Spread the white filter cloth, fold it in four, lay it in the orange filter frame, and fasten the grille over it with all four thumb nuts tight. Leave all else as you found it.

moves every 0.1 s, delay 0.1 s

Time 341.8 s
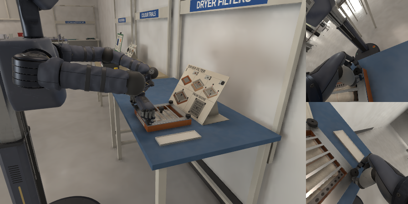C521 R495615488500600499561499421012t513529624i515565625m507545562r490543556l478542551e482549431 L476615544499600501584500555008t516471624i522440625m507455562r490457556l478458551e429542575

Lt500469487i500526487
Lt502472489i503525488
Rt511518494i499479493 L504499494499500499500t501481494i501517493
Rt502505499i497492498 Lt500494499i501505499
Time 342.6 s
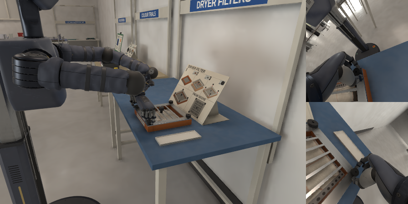C521 R495615488500600499561499421015t513527624i518570626m507545562r490543556l478542551e482548431 L476615544500600501583500556013t515473624i519436625m507455562r490457556l478458551e429542575

R501501499501491500500t501493500i498506499m500499505r500497503l500499501 L502500497499478499500t499507500i498492500m500501505r500500503l500501501e489499512
R500500500500488500500i498504499m500498507r500498506l501498505 L501500500500469500500t500507500i497490500m500502507r500501504l500502505
R499499501500485500500t502496501i498501500m500498508r500499504l500498504 L500499501500463500500t500504500i496491500m500502508r500504505l500501504
R499499500500484500500m499500506r500500503l501498504e503491491 L499500501500460499500t501501500i498498500m500500506r500502506l501501506e472498524
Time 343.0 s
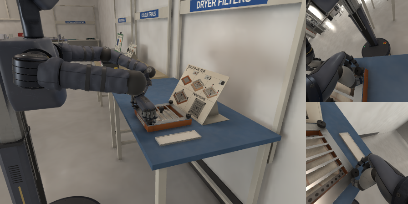C521 R496615488500600500572500431023t514521624i516575625m507543568r490540560l478540554e483547429 L477615542500600501557500582024t514481624i517426625m507457568r490458559l478460553e425542580

R499500499500485500500i499499500m499501504r500500502l501498503 L499500500500461499500m500499504r500500504
R500500499500488500500m500501503l501499503 L500499499499468500500t500499500m500499503r500499503l501501504
R500500499500491500500r500500502 L500499500499476500500t500499500r500500502l500500502
R500500500500495500500m500500501r500500502 L500500500499487499500
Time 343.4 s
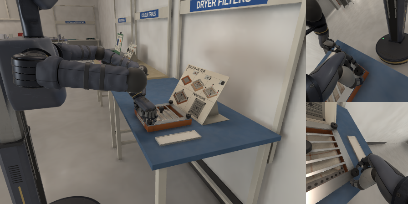C521 R496615488500600500585500448025t515519625i515574625m506544574r490540563l479538558e484544426 L477615543500600500507500600024t515481624i515426625m507457574r490459564l479461559e413541589

R500500500500498500500r500500502l500501501 Ll500500501
Rr500500502 L500500500500499500500r500500501
Rl500501501 Le501497500
R500500500
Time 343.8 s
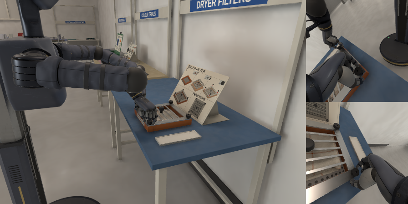C521 R496615488500600500587500451025t515519625i515574625m506544574r490540565l479539559e484544425 L477615543500600500499500600024t515480624i515426625m507456574r490460566l478461560e410541591

hold
hold
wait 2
R501501500
hold
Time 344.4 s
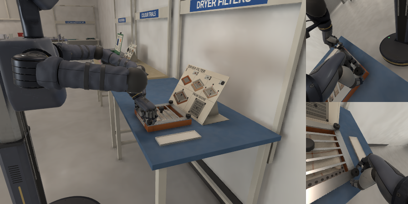C521 R496615488500600500587500450025t515519625i515574625m506544574r490540566l479539559e484544425 L477615543500600500499500600024t515480624i515426625m507456574r490459566l478461560e410541591

hold
Rt500502500i500499500
R500500500t500510500i500491500 Lt500491500i500509500
R501500500t500506499i500495499 Lt500496500i500504500
Rt501520495i502481495m500500498r500500498l500500498 L500500499t501482496i502518496m500500498r500500498l501500498
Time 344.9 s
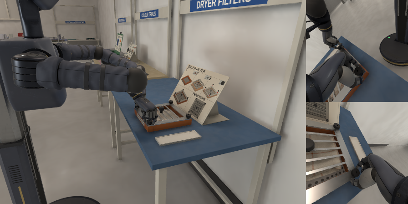C521 R496615488500600500587500450018t515524625i515570626m506544574r490540566l479539559e484544425 L477615543500600500499500600018t515476624i515430625m507457574r490459566l478461560e410541591

Rt500504500i499500500m500500501r500500501l500500501 Lt500497500i500505500m499500500r500501500l501500500
R500499501t501513497i502486497m500500499r500500499l500500499 Lt500498500i500503500
Rt503529489i504471489m500500497r500500498l500500498 Lt502482495i503518494m500500499r500500499l500500499
Rt506541480i508458479l501500497 Lt504465486i506533485m500500497r500500497l500500497
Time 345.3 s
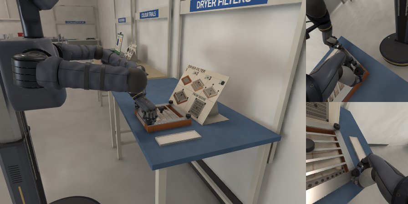C521 R496615489500600500587500450013t515528624i515568625m506543573r490540565l478539559e484544425 L477615542500600500499500600014t515474624i515433626m506457574r490460566l479461560e410541591

Rt506540480i508460479m500500497r500500497l501501497 L500500500500502500500t505459480i507538479
Rt507541480i509459479m500500497r500500497 L500500500500512500500i507537480m500500497r500500497l501500497
Rt508540480i508460479m500500497l501501498 L500500500500521500500t505459480i508539479m500500497r500500497
Rt507538482i507461481m500500497r500500497l500500498 L499500500500525500500t503460480m500500497l501499498e520500487
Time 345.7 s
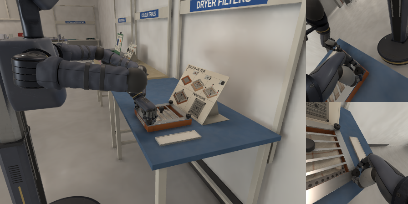C521 R496615489500600500587500451011t513530624i515567625m506544569r490540561l479540555e484544425 L477615542500600500512500599011t518471624i515435625m506456570r490460562l479461556e412541590

Rt507536484i507463483m500500497l500500498 L499500500500525500500t500462482i508538480m500500497r500500497l500500498
Rt507534485i506466485m500500497r500501497l500500498 L498500500501521500500t497464484i507536482m500500497l500500498
Rt507532487i506468487m500500497l500501498 L497500500501516501500t494466485i507535483m500500497r500499497l500500498
Rt506530488i505470488m500501498r500501498 L500499500500509500500t494467486i506533484m500500497l500499498
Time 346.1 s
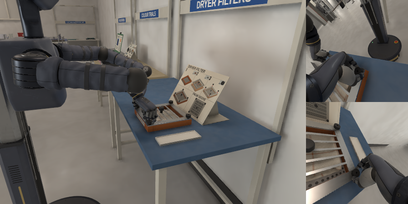C521 R496615489500600500587500451011t513529624i515567625m506544565r490541558l479540553e484544425 L476615543500600500543500590009t521470623i515435625m506456566r490460559l479461553e419542584

Rt506528489i505471489m500501498l500501499 L502500499t495469487i506532485
R500500499t506526490i505472490m500501499r499501499l500501499 Lt494470488i506532486m500499498r500499499l500499499
Ri504473490 Lt493471488i505531486l500499499
Rt505528489i503470488 Lt493471488m500499499r500499499
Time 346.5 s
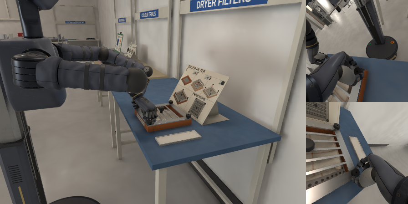C521 R496615488500600500587500451012t515529624i517567626m506545563r490542557l478542551e484544425 L476615543500600500548500588010t521470624i515436625m506456563r490459557l478459552e421542583

Rt505530488i503468486r500501499 Lt492472488i505529487r499499499l500499499
Rt505532487i504466485
Ri505467486 Lt492470488i504531486r499498499
Rt506531487i505468486 L500500499500500500500t493469487i505533485
hold
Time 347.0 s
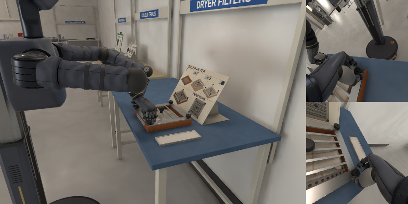C521 R496615489500600500587500451012t514529624i516567625m506545563r490543556l478542551e484544425 L476615543500600500548500588010t520470624i516435625m506455563r490458556l478458551e421542583

hold
L502500499
Rt506527490i505473490 Lt495473490i505528488
Rt502512497i502488497 Lt497488497i502513497
Rt500499500i500501500 Lt500501500i500499500
Rt500498500i499502500 Lt500502500i499498500
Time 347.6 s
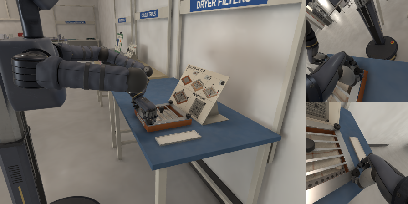C521 R496615489500600500587500451013t515529624i516567625m506545563r490543556l478542551e484544425 L476615543500600500548500588011t519471624i516435625m506455563r489457556l478458551e421542583

Rt500497500i499503500 Lt499503500i500497500
Rt500497500i500503500 Lt499503500i500497500
Rt500491500i500508500m500499504r500500503l501498502 Lt497509500i500491500m500501504r500502504l500501503
Ri500505500m500499506r500499504l500499502 Lt496510500i500493500m500501506r500501503
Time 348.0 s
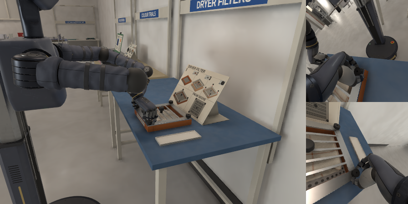C521 R496615489500600500587500450018t514525624i515571625m506545563r490543556l478542551e484544425 L476615543500600500548500588016t520475624i515432625m506455563r489457556l478458551e421542583

Rt501495500m500500506r500498507l501498506 Lt496506500m500500507r500502507l501502506
Rm500500506l500500504 Lm500500506r500500504l501501503
Rm500500505r500501503l500499502 Lt499499500m500500505r500500504l500500503
Rm500499504r500500502l500500502 Lm500500504r500500502l500500502
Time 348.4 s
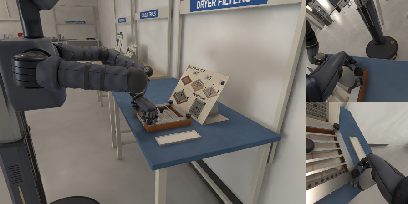C521 R496615489500600500587500450027t515518624i515576626m506544570r490541563l479540556e484544425 L476615542500600500548500588027t516483624i515425625m506456570r490459562l478460556e421542583

R500499500r500500502 Lr500500502
R500496500 L500496500m500500501r500500502
R500491500m500500501l500500502 L501491499l501500501
R500486500500499500500r500499501 L501486499500496500500r500501501
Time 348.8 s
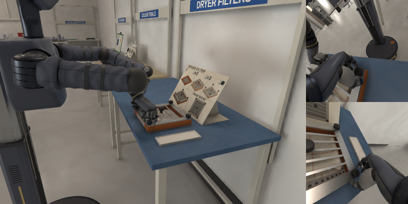C521 R496615489500600500587500450027t515518624i515576626m506543573r490541565l478540558e484544425 L476615543500600500548500588026t516482624i515425625m506456574r490459564l478460558e421542583

R500483499500498500500 L500482500500491500500t499500500
R500481499500497500500l501499501 L499480500500485500500r500501501l500501501
R499480500500496500500 L499480500500479500500
R499480500500495500500 L499481500500474500500e477486516
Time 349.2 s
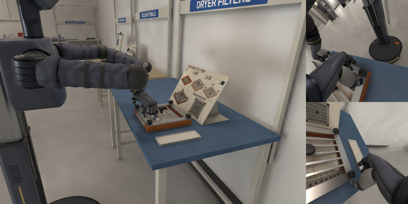C521 R496608488500600500588500453027t515518624i515576626m506543574r490540566l478539560e484540423 L477607542500600500536500593026t515482624i515425625m506456574r490460566l479460559e417539586

R499481498500494500500e501485493 L498481501500471500500e474484518
R498480492500494500500 L493480504500469500500
R496478485500494500500 L488478508500469499500
R493476477500494500500 L480476512500470499500
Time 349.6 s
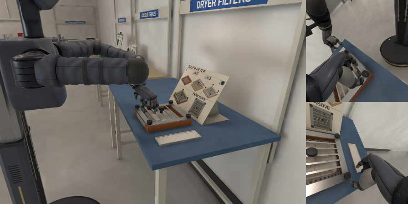C521 R496599487500600500592500461027t515518624i515576626m506543574r490540566l479539560e485534419 L475599543500600500493499600026t515482624i515425625m506456574r490460566l478461559e405533594

R490475470500494500500 L473475516499470500500
R490476467500494500500e497475465 L471476518499471500500e445487512
R490477468500495500500e494469467 L472477517500473500500
R492481473499496500500e494479471 L477481514500478501500
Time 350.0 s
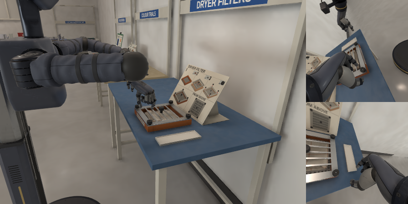C521 R493589477501600501595500468027t515518624i515576626m506543574r490540566l479539560e485526405 L466589549501600500454500589026t515482624i515425625m506456574r490460566l478461559e383527601

R494486480499497501500e495490477 L483486510499483501500
R498493489 L492492506500490500500
R500498496
R501500500500500500500 L500501501500500501500
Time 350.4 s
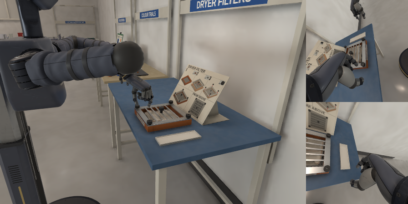C521 R489582466500600500597500474027t515518624i515576626m506543574r490540566l479539560e482520395 L457582555501600500429501570026t515482624i515425625m506456574r490460566l478461559e368526602

hold
L500500500
hold
hold
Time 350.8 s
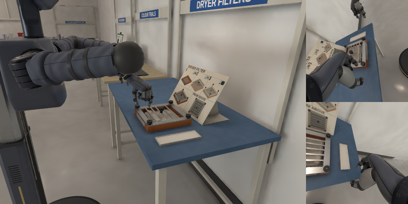C521 R489582466500600500597500474027t515518624i515576626m506543574r490540566l479539560e482520395 L457582555500600500428500570026t515482624i515425625m506456574r490460566l478461559e368526602

hold
hold
hold
hold
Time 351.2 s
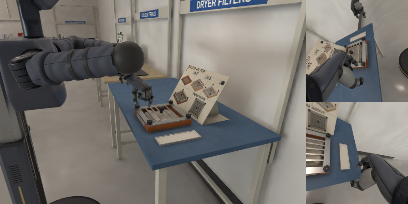C521 R489582466500600500597500474027t515518624i515576626m506543574r490540566l479539560e482520395 L457582555500600500428500570026t515482624i515425625m506456574r490460566l478461559e368526602

hold
hold
hold
hold
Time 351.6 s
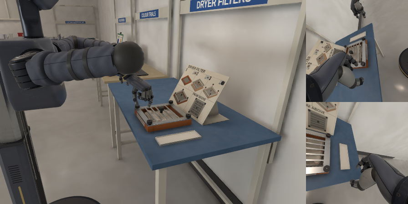C521 R489582466500600500597500474027t515518624i515576626m506543574r490540566l479539560e482520395 L457582555500600500428500570026t515482624i515425625m506456574r490460566l478461559e368526602

done
